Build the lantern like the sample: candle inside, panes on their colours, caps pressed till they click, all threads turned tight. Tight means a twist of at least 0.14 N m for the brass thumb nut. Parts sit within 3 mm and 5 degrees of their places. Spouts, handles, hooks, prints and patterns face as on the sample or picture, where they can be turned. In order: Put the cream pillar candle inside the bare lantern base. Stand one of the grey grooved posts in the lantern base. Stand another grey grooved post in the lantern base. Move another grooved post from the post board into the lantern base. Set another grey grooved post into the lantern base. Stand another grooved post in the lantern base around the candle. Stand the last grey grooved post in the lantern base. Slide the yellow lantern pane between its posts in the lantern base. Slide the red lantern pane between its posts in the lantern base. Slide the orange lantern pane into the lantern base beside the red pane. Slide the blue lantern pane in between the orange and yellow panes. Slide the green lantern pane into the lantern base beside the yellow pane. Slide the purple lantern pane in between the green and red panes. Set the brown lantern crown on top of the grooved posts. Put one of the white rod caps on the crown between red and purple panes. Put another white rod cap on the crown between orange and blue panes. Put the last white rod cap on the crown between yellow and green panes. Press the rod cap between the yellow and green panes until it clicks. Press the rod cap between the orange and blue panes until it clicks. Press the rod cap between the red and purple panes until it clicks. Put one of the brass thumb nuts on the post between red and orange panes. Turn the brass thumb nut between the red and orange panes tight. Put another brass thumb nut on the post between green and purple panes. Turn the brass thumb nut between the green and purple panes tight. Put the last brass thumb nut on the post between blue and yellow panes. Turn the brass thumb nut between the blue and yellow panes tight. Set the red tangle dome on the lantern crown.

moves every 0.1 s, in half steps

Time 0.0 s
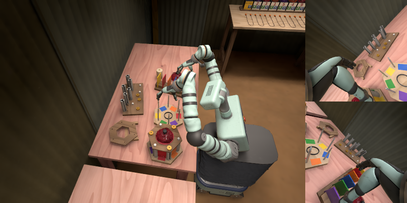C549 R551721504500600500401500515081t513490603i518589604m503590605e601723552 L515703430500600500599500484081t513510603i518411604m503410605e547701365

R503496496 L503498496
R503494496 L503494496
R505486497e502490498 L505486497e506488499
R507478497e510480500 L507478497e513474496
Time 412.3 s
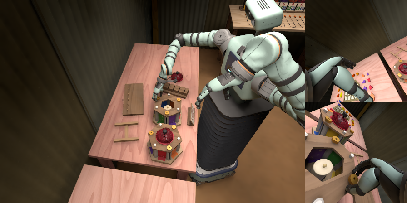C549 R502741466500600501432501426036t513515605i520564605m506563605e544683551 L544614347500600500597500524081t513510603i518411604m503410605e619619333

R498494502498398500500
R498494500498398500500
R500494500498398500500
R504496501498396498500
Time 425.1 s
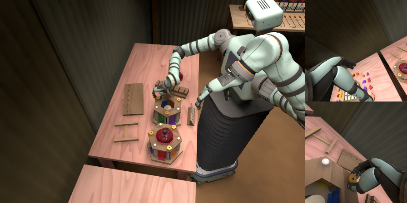C549 R502741466501600499409501542019t512522605i521554606m505554605e541698530 L544614347500600500597500524081t513510603i518411604m503410605e619619333

R502496500502538502500t500499500i500502500m500502500
Rt501499500i500503500m500502500
Rt501498500i500503500m500503500
Rt501494500i500508500m500506500
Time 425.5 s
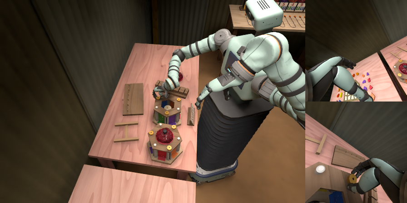C549 R502741466500600500417500556024t511520605i521557606m505556605e540699526 L544614347500600500597500524081t513510603i518411604m503410605e619619333

Rt501493499i499507499m500506500
R500498500500492500500t501496499m500505500
R500498500500482500500t501499500i499501500
R502498502500458500500
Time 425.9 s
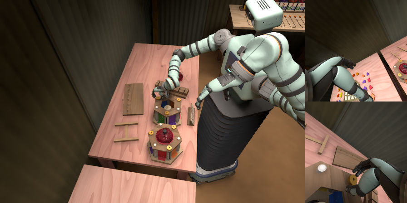C549 R502741466500600500415500552035t512515604i520564605m505562605e541699527 L544614347500600500597500524081t513510603i518411604m503410605e619619333

R503498505498430500500e506480562
R503498505498410500500
R503498505498400500500i500500499
R502496502500396500500
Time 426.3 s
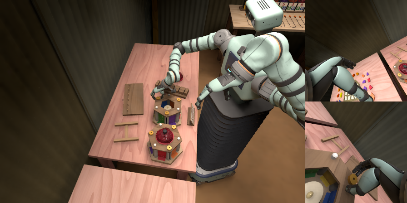C549 R502741466500600500400501490035t513515605i520563606m505563605e543694542 L544614347500600500597500524081t513510603i518411604m503410605e619619333

R500496502498396500500
R502496500498396500500
R502496500498396500500
R502496502498398498500
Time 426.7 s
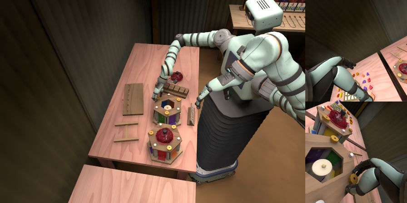C549 R502741466500600502437501423035t513515605i520563605m505563605e544684551 L544614347500600500597500524081t513510603i518411604m503410605e619619333

R498496502498398498500
R498494502498398500500
R500494500496398499500
R502496498498396498500
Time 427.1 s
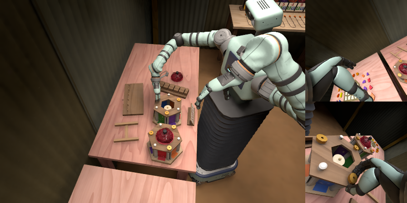C549 R502741467500600501498501400035t513515605i520563605m505563605e540683546 L544614347500600500597500524081t513510603i518411604m503410605e619619333

R502494498498396500500
R502494498498396500500
R504496499500396500500t500501500
R504498499502396500500t500506500i500496500m500495500
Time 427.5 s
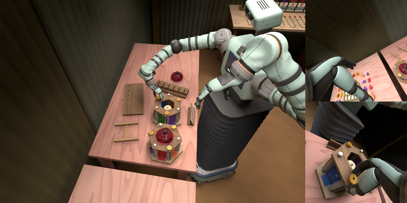C549 R502741466500600499576499435035t513516605i520563605m505563605e534684528 L544614347500600500597500524081t513510603i518411604m503410605e619619333

R502496500502396502500
R502496502502410502500t500506500i500496500m500495500
R502496502504432503500t500505500i500496500m500495500
R504498503504470503500t500505500i500496500m500495500
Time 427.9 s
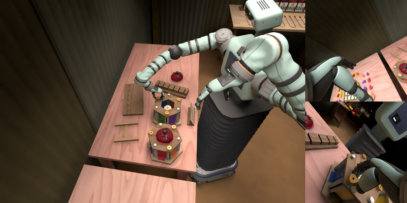C549 R502741466500600499600500495024t513522605i520559605m505557605e531682511 L544614346500600500597500524081t513510603i518411604m503410605e619619333

R504498503502512500500t500499500m500497500
R501498504502550500500i500496501m500501500
R501498504502576500500t500505499i499500500m500498499e505504562
R501498504500586500500t500510497i499498499m500496498
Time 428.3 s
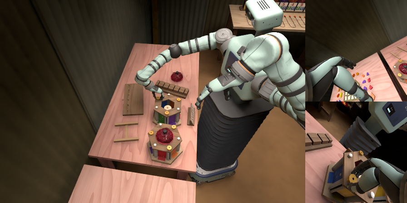C549 R502741466500600500596500473023t513521605i520556606m505557606e532683518 L544614347500600500597500524081t513510603i518411604m503410605e619619333

R501498504498590500500t501514497i499496498m500493498
R502498502498592500500
R502496502500590500500t502511497
R504496503500590502500e526494576
